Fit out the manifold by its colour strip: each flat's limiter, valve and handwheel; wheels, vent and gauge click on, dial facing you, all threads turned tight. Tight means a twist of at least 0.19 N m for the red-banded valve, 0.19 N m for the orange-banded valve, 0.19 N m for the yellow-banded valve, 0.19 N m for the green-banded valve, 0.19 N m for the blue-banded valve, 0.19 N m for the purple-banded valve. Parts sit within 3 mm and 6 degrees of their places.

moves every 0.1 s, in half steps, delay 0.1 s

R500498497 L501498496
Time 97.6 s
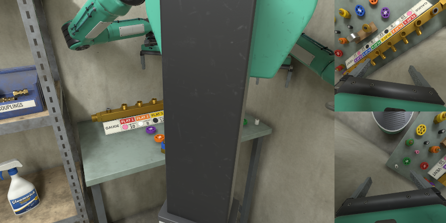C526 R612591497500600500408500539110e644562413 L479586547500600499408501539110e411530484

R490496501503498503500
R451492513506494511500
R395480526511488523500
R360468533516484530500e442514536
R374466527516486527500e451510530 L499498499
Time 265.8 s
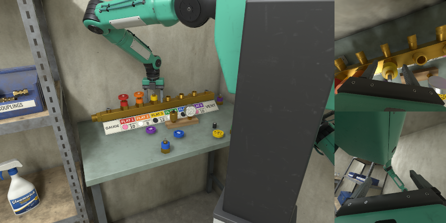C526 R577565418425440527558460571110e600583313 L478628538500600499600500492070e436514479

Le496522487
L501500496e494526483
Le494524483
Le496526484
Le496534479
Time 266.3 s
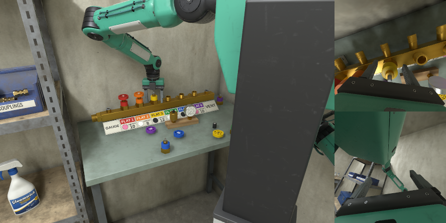C526 R577565418425440527558460571110e600583313 L478628538500600500600500492070e435519475

Le496542473
Le497550469
Le500558466
Le504566462
Le510574459
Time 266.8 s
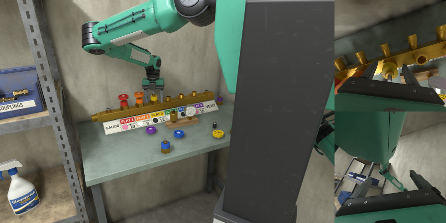C526 R577565418425440527558460571110e600583313 L478628538501600500600499492070e434530468

Le515578459
Le522580460
Le530580462
Le535580465
L500498497e538572470
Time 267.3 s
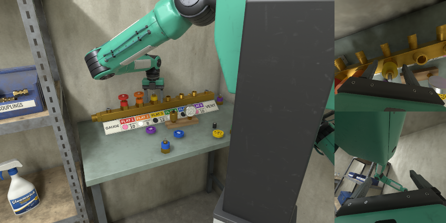C526 R577565418425440527558460571110e600583313 L478628538501600500600499492070e438551457

Le525544483
hold
hold
hold
hold
L501496496
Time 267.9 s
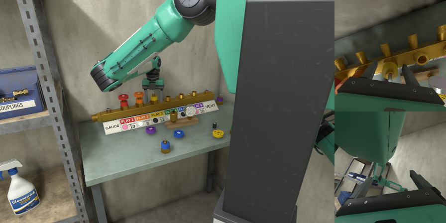C526 R577565418425440527558460571110e600583313 L478628538500600500600500492070e443561453

L501478496
L503456497
L503434497499496501500
L507420493499488501500e489484503
L527428482500476500500
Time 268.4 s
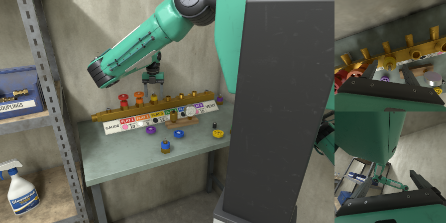C526 R577565418425440527558460571110e600583313 L478617538500600499600500494070e441558453

L548448466500468500500
L562470457500464500500
L569490453500462500500
L571504452500462500500e531546483
L571510452500462500500e524534487
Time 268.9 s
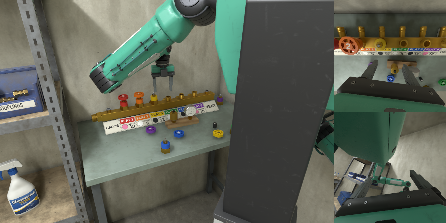C526 R577565418425440527558460571110e600583313 L492608528500600500597500525070e443561451

L571514452499462499500e514518494
L568518452499462499500
L569522453500462500500e525532489
L569522453500462500500e521524496
L568524455500462500500e525528491
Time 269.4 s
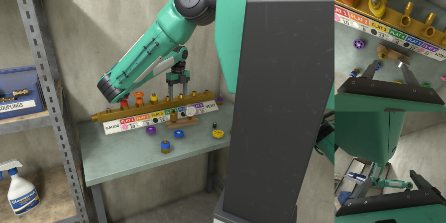C526 R577565418425440527558460571110e600583313 L511613516500600500582501558070e450570447

L566528453500462500500e541544481
L566530453500462500500e551552474
L566528453501464499500e555552470
L566532453500464500500e558550467
L563532456500462500500e559546466
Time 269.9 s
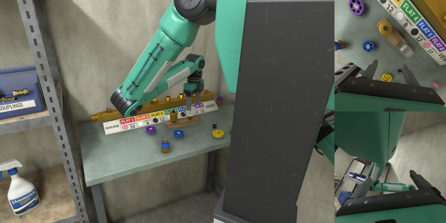C526 R577565418425440527558460571110e600583313 L529621503500600500557500582070e461581442

L563534459500462500500e561542462
L565538457500462500500e563540456
L563540456500464500500e562536455
L561542456500464500500e561532453
L556542460500464500500e558528453
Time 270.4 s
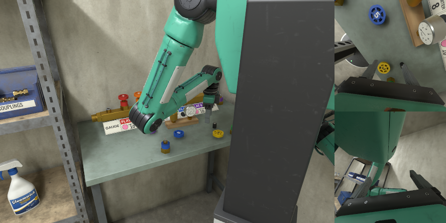C526 R577565418425440527558460571110e600583313 L546631492500600499524501597070e478592432

L548542466500466500500e554522455
L534540474500474500500
L521532484501482499500
L511518491501490499500
L503506497500496500500
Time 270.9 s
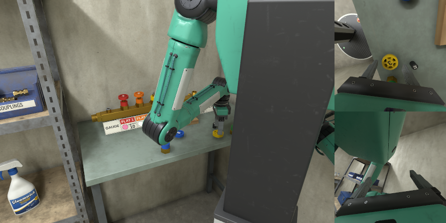C526 R577565418425440527558460571110e600583313 L556642485500600499500501600070e490598421

hold
hold
hold
hold
L501516499
L501534499
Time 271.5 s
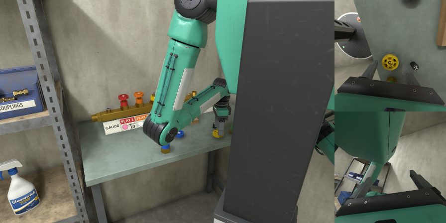C526 R577565418425440527558460571110e600583313 L556642485500600499499501600070e490598421

L501534499
L499522499
L499510499
hold
L501500499
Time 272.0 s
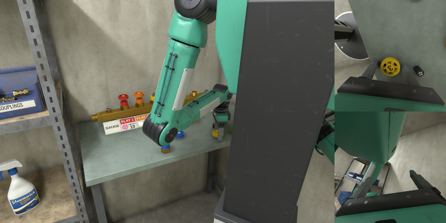C526 R577565418425440527558460571110e600583313 L556649485500600499499501600070e490598420

hold
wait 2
L500498500500500500460
L500498500500500500460
L499498499500500500460
L500498497500500500490
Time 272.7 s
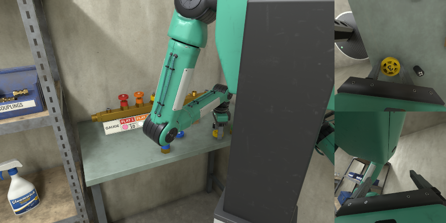C526 R577565418425440527558460571110e600583313 L556649485500600499499501600050e490598420

L501488499500500500490
L500468500501500501490
L487448507501496501500
L470434518500492500500
L451430533499490499500e483496514
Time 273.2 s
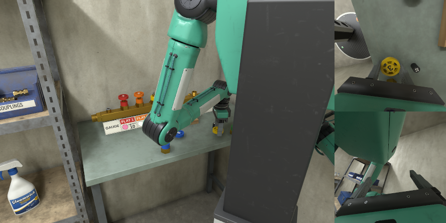C526 R577565418425440527558460571110e600583313 L555645486500600500499500600049e490597421

L435430543500488500500e479494518
L425436547500488500500e473490524
L421440551500488500500e470488530
L420446553501488501500e465486535
L418448554501488501500e437470550
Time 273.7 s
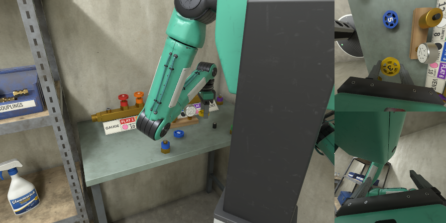C526 R577565418425440527558460571110e600583313 L537625498501600499487501599049e483595427

L418450554500488500500e408450561
L417454555500488500500e397432564
L415458557500488500500e396420560
L414458555500488500500e398410554
L415460554500488500500e405402547
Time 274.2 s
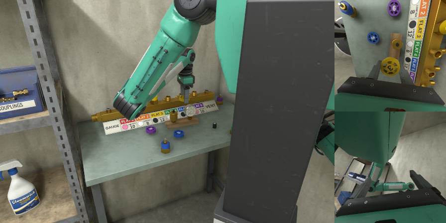C526 R577565418425440527558460571110e600583313 L514613513500600499476501597049e460581442

L414464555501488501500e417400541
L414470555501486501500e445426527
L413474557501486501500e473458516
L418484554500490500500
L428496547500490500500
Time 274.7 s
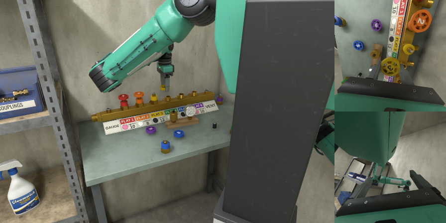C526 R577565418425440527558460571110e600583313 L491605529500600499464501593049e442560451

L445510536501492501500
L466522520501494501500
L486520509
L496510501
hold
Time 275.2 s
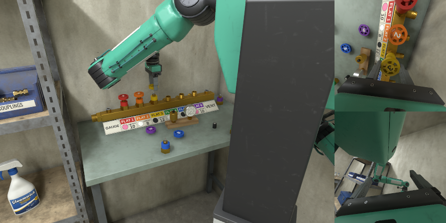C526 R577565418425440527558460571110e600583313 L478608538500600499459501591049e442558453

hold
hold
L504508499
L506520500
L504524499
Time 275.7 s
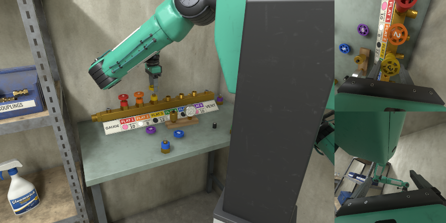C526 R577565418425440527558460571110e600583313 L478610538500600499459501591049e442559453

L500520497
L500520497
L503524497
L501524499
L501530499
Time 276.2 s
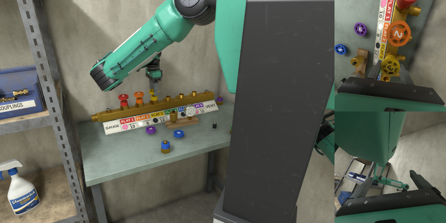C526 R577565417425440527558460571110e600583313 L478615538500600500459500591049e443560453

L501536499
L503538497
hold
hold
L503516497
L503496497
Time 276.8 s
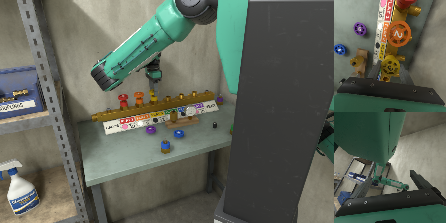C526 R577565417425439527558460571110e600583313 L478615538500600500459500591049e443560453

L503492497
L504490499
hold
hold
L503496497
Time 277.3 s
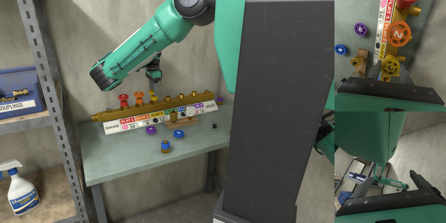C526 R577565418425440527558460571110e600583313 L478615538500600499459501591049e443560453

hold
hold
hold
L501498499
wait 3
L501498499500500500515
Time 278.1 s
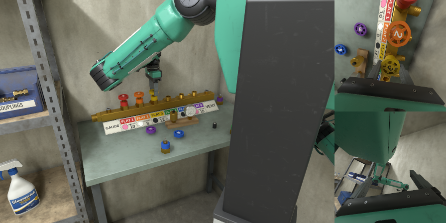C526 R577565418425440527558460571110e600583313 L478615538500600499459501591049e443560453

hold
hold
hold
hold
L501482496501500499500
L503460497503500497500
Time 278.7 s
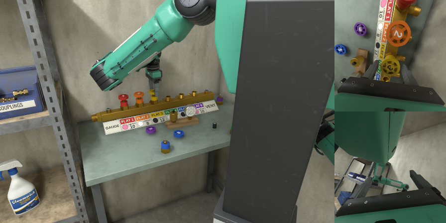C526 R577565418425440527558460571110e600583313 L478615538500600499459501591064e443560453

L523452494504500496500
L555458487503500494500
L585472483503500494500
L602490480503500494500
L612504478501500493500
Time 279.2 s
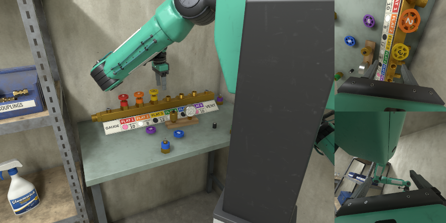C526 R577565418425440527558460571110e600583313 L491606536505600502459500591064e443560454

L613510477501500493500e542542517
L610512477503500494500e547544515
L607512477503500494500e548542514
L607514477504500493500e554542514
L610518477503500492500
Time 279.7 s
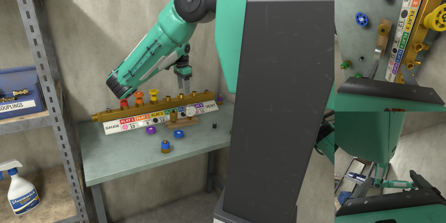C526 R577565418425440527558460571110e600583313 L521609530510599504458500591064e455570458

L610520477501500493500
L609518478503500494500
L607520477503500494500
L607522477504500493500
L607524477503500494500e575540501
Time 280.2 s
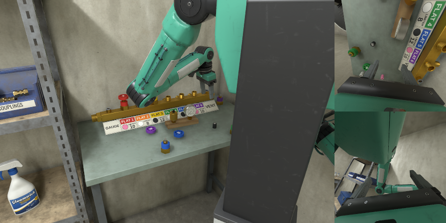C526 R577565418425440527558460571110e600583313 L547614525515599506459500591064e472582462

L605524477501500496500e581536501
L606526476
L606528478
L605530477
L605532477
